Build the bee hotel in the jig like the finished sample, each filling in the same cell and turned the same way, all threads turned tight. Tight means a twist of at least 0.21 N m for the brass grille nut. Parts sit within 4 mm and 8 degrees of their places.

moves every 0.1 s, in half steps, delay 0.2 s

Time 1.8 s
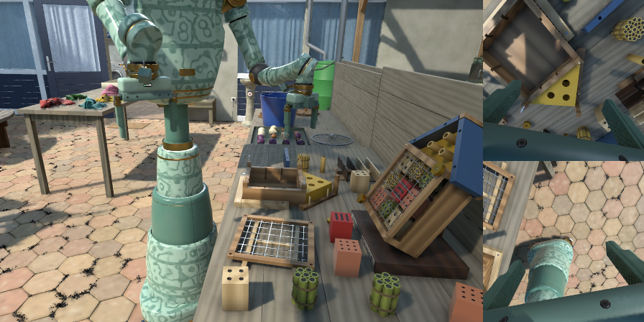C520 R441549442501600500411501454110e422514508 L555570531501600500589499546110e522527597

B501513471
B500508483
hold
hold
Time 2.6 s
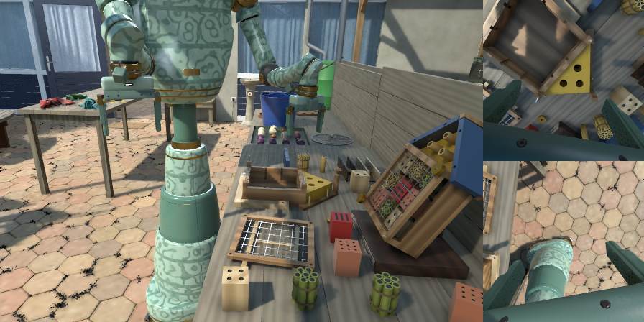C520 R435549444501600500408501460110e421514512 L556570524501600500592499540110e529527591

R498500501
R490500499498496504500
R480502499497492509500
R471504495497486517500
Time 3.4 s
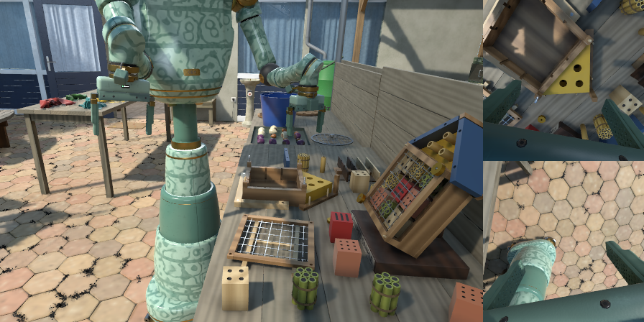C520 R427550443485599495416485448110e418516513 L556570524501600500592499540110e529527591

R422490491499462546500
R419480489502458554500
R414470490506456560500
R415460491514454568500
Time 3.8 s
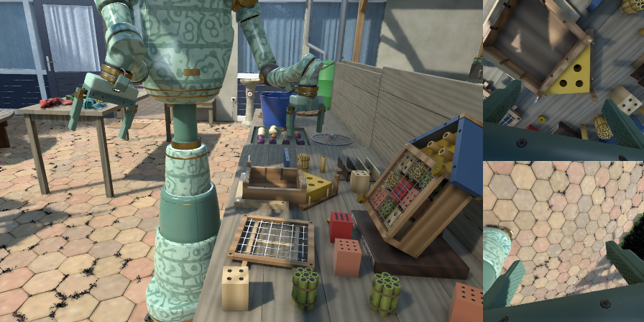C520 R410548440455588486443460428110e414519515 L556570524501600500592499540110e529527591

R418448492518452574500
R426432494525454582500e462520515
R437420496531456590500e457520514
R453406498536460598500e456518517
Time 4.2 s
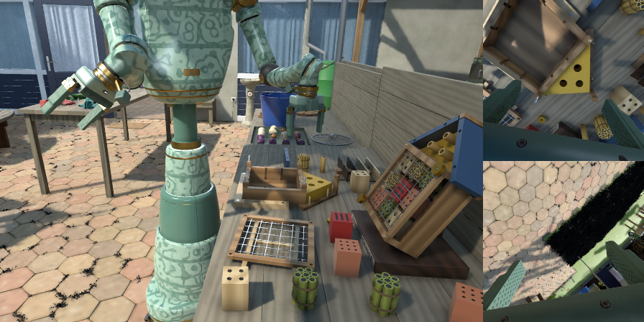C520 R393537438422557473497454411110e408522518 L556570524501600500592499540110e529527591

R474380498538466612500e452516518
R509340492525474629500e443512504
R561306486504478644500e433502486
R620302497483482652500e428490471
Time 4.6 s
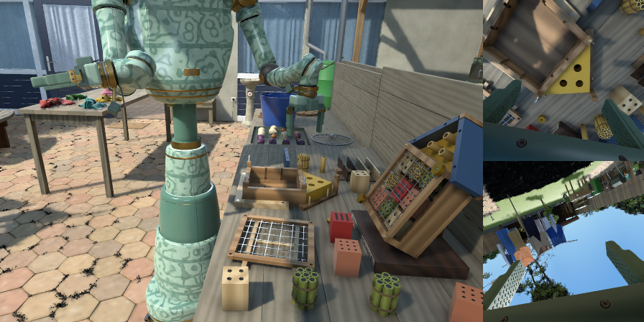C520 R387511437410492457543496410110e397526521 L556570524501600500592499540110e529527591

R674336524470486659500e422482465
R712402556462492664500e418478466
R731484585454498667500e414472468
R724576604447502667500e411464467
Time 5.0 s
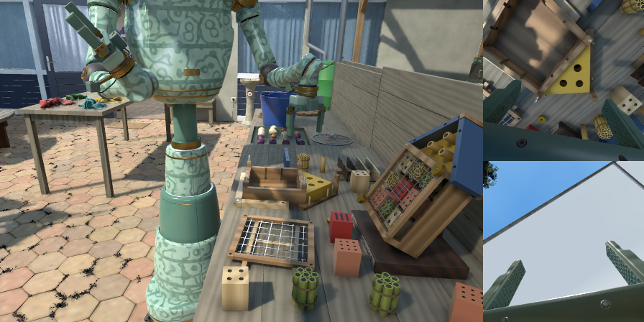C520 R421478442477411461534530411110e382523514 L556570524501600500592499540110e529527591

R676624578454500648500e416456464
R606594512481500606500e436452461
R559534451511504567500e456452459
R542506429529506548500e466454460
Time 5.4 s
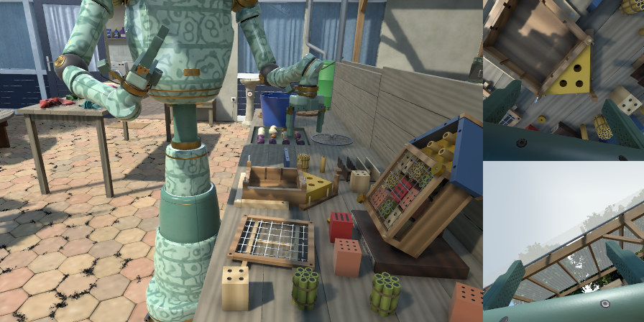C520 R458495456567427486504522403110e367515507 L556570524501600500592499540110e529527591

R533506430538506542500e470454465
R523514437540506543500e469454468
R514522445543508543500e470454472
R505532453545508542500e471454474
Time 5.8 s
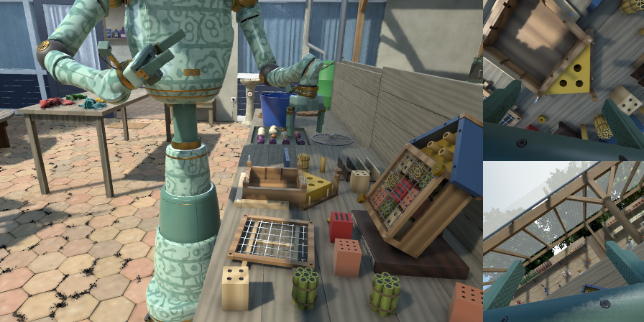C520 R466498440587463467486546412110e360506500 L556570524501600500592499540110e529527591

R496540464546508544500e470452477
R487548477546508544500
R477552491546508544500
R466554503544508545500
